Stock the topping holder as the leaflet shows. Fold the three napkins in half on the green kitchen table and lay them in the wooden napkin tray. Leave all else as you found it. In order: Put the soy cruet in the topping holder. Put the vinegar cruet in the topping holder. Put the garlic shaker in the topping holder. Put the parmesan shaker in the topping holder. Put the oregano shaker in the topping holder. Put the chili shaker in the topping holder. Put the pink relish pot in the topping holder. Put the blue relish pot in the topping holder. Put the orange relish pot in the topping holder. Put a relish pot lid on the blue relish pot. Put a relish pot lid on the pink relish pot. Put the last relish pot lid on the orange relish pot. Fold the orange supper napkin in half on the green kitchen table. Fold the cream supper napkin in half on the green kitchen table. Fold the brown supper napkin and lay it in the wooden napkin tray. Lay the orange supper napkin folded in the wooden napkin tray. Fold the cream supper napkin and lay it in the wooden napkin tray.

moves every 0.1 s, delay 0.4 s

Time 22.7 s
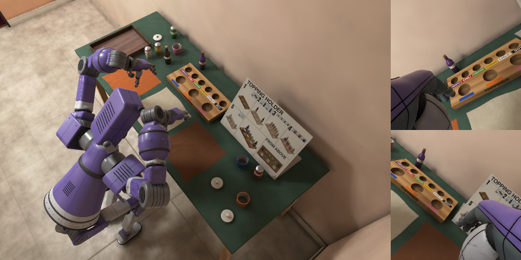C559 R468784421500600500573500569096t515488623i521606624m504606625r487607622e454759332 L430788493500600500427500431096t515512623i521394624m504394625r487393622e359782508

hold
R500498500 L500498500
R499492499e496491498 L499492499e507500501
R498484499e494481497 L499484498e510496501
R498478499e493475497 L499478499e508488499
R499474499e493474498 L499474499501500500500e505482496
R500475499e494475498 L499475500e503481496
R500477500500500499500e495475498 L500477500e500480496
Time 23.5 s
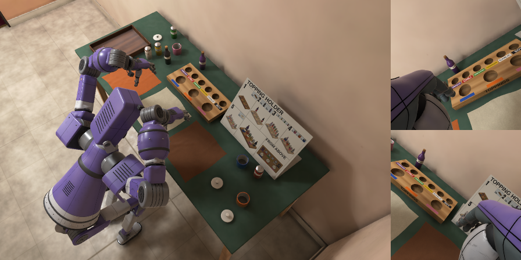C559 R467781421500600500573500569096t515488623i521606624m504606625r487607622e453758332 L430785492500600500427500431096t515512623i521394624m504394625r487393622e360782508

R500480500e496476498 L500480500e499481497
R500479500e496475498 L500479500e499481497
R501478500e496475499 L500478500e499480497
R501479501e496475499 L501479501e499480497
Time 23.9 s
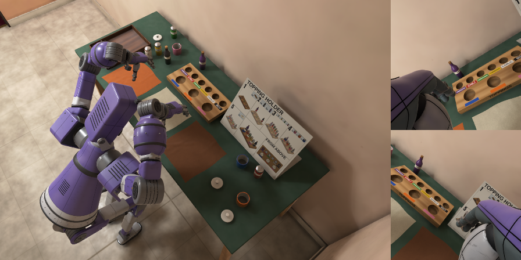C559 R467771420500600500573500569096t515488623i521606624m504606625r487607622e450747331 L430775492500600501427501431096t515512623i521394624m504394625r487393622e363775507

R501480501e496476499 L501480501e499481497
R501480501e497477499 L501480500e500482497
R500480501e497477499 L501480500e500482497
R500480501e497477500 L501479501e499481497
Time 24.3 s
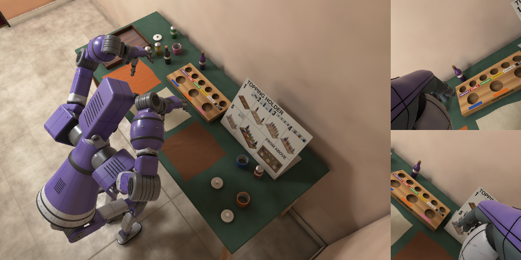C559 R467761420500600500573500569096t515488623i521606624m504606625r487607622e448736330 L430765492500600501427501431096t515512623i521394624m504394625r487393622e363766505

R501482501500500501500e498479500 L501483501499500500500e499483498
R501488501e500481499 L501489501e498487499
hold
R501500500
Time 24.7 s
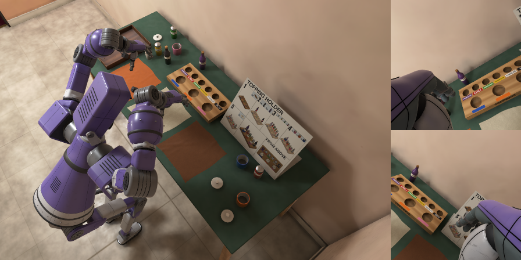C559 R467753421500600500573500569096t515488623i521606624m504606625r487607622e447726330 L430757492500600501427501431096t515512623i521394624m504394625r487393622e363758504

hold
hold
hold
hold
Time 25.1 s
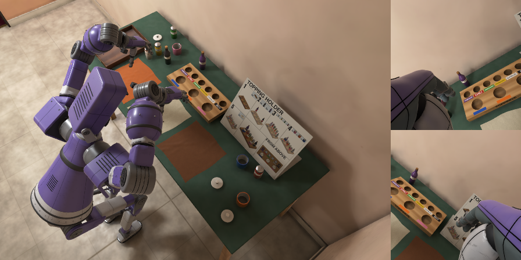C559 R467749421499600500573500569096t515488623i521606624m504606625r487607622e446718330 L430753493500600500427500431096t515512623i521394624m504394625r487393622e362753503

B505502498
B515507496
B527513492
B538518489
B547522486
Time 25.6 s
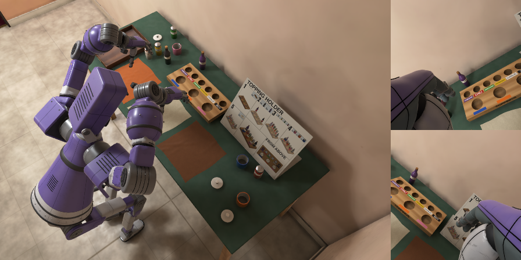C559 R468749421499600500573500569096t515488623i521606624m504606625r487607622e447719330 L430753493500600500427500431096t515512623i521394624m504394625r487393622e362753503

B555525484
B559526483
B561527482
B559527483
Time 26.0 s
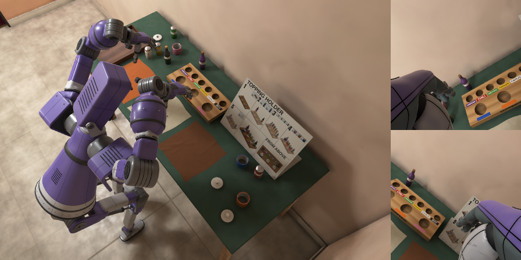C559 R472749428499600501574500567096t515488623i521606624m504606625r487607622e449719338 L436753501500600500426500433096t515512623i521394624m504394625r487393622e369753513

B557526483
B550523485
B543520487
B533515490
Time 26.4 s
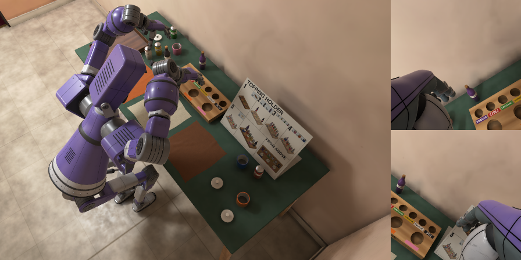C559 R487749450499600500578500563096t515488623i521606624m504606625r487607622e460719364 L455753524500600500422500437096t515512623i521394624m504394625r487393622e390753543

B522510494
B510505497
hold
hold
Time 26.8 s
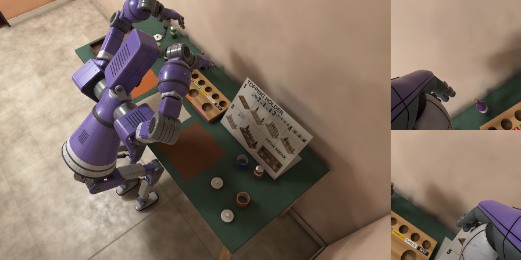C559 R497749464499600500580500560096t515488623i521606624m504606625r487607622e466719376 L468753540500600500420500440096t515512623i521394624m504394625r487393622e401753558

hold
hold
hold
hold
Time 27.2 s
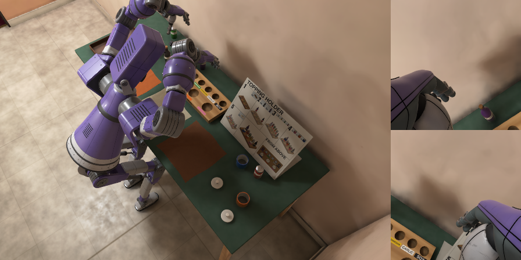C559 R500749468499600500581500559096t515488623i521606624m504606625r487607622e468719381 L472753544500600500419500441096t515512623i521394624m504394625r487393622e406753563

hold
hold
Li501500500r500505501
Lm501500500r500528499
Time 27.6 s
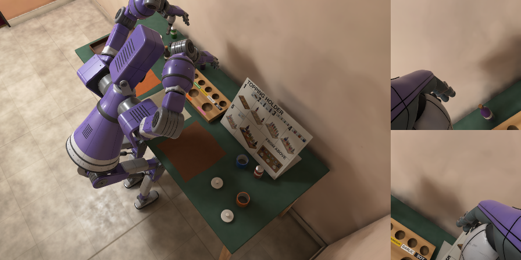C559 R500749468499600500581500559096t515488623i521606624m504606625r487607622e468719381 L472753544500600500419500441096t515512623i521394624m504394625r487393622e406753563

Li502500500m502500500r501560477
Lr502558452
Lr505532448
Lr502507468
Lr500501492
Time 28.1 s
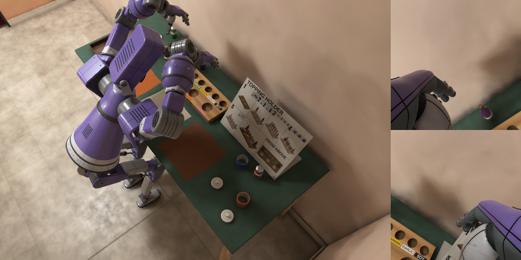C559 R500749468499600500581500559096t515488623i521606624m504606625r487607622e468719381 L472753544500600500419500441096t515512623i522395624m504394625r487403623e406753563

Lr500500497
R503502496 L499502502t500496501i501507501m500504500
R510508487500502500500 L496508506t500490501i501513501m500510500e488501505
R517513479500503500500 L494513509t500489501i500514501m500512500e480500507
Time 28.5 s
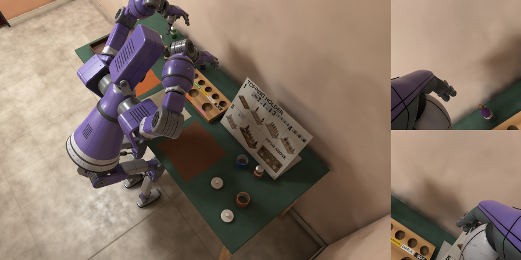C559 R500749468499600500581500559096t515488623i521606624m504606625r487607622e468719381 L472753544500600500419500441096t515512623i523394624m506394625r490460569e406753563

R520515475500503500500 L492514511t500488500i500505500m500512500e477502508
R521516473500504500500 L492515512t500495500i500504500m500505500e480504507
R522516473500504500500 L492515512t500495500m500505500e480506507
R522517472499504500500 L491516513t500491501i500505500m500504500r500500499e480505506
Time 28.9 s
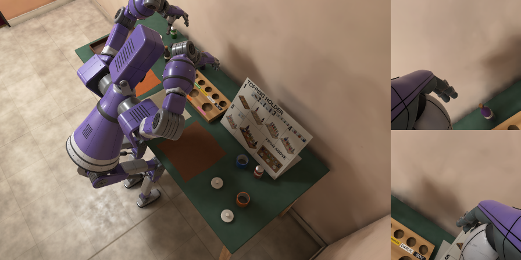C559 R502750466499600500581500558096t515488623i521606624m504606625r487607622e468720379 L471754545500600500419500441092t515508624i524402625m506398625r490460566e404753564

R523517471499504500500 L491517513t500498500i500501500m500501500r500501500e478506506
R525518469500504499500 L490518514m500501500r500500501
R526519468500504499500 L490518514r500500501
R527520466499505500500 L490519515
